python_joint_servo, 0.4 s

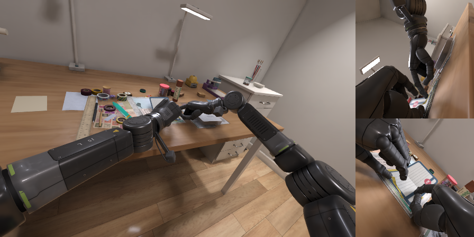R joints 122 60 -77 66 107 -56 -28, 751 -408 747, 22 12 -97, 85 47 25, 0, tips 33 78 94, 28 110 121, 6 40 64, -10 37 59, -22 38 55. L joints 117 -15 -85 52 10 -16 46, 743 -317 781, 71 -42 -56, -11 72 -68, 11, tips 15 -29 124, 15 -65 125, 7 -44 74, -10 -40 66, -21 -39 60. Torso joints 11. Camera 343 -52 1046, 70 -53 -48, -46 -85 27
right.servo_j([2.128, 1.054, -1.351, 1.154, 1.867, -0.982, -0.487])
right.gripper.move(0.000)
right.move_thumb(0.033, 0.078, 0.094)
right.move_index(0.028, 0.110, 0.121)
right.move_middle(0.006, 0.040, 0.064)
right.move_ring(-0.010, 0.037, 0.059)
right.move_little(-0.022, 0.038, 0.055)
left.servo_j([2.038, -0.259, -1.487, 0.899, 0.180, -0.278, 0.798])
left.gripper.move(0.011)
left.move_thumb(0.015, -0.029, 0.124)
left.move_index(0.015, -0.065, 0.125)
left.move_middle(0.007, -0.044, 0.074)
left.move_ring(-0.010, -0.040, 0.066)
left.move_little(-0.021, -0.039, 0.060)
torso.move(0.011)

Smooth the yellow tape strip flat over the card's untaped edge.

right.servo_j([2.130, 1.052, -1.354, 1.151, 1.862, -0.988, -0.486])
right.move_thumb(0.033, 0.078, 0.095)
right.move_index(0.029, 0.106, 0.123)
left.servo_j([2.049, -0.204, -1.490, 0.977, 0.198, -0.302, 0.795])
left.gripper.move(0.010)
left.move_thumb(0.015, -0.030, 0.124)
left.move_middle(0.006, -0.044, 0.074)
left.move_little(-0.022, -0.039, 0.059)
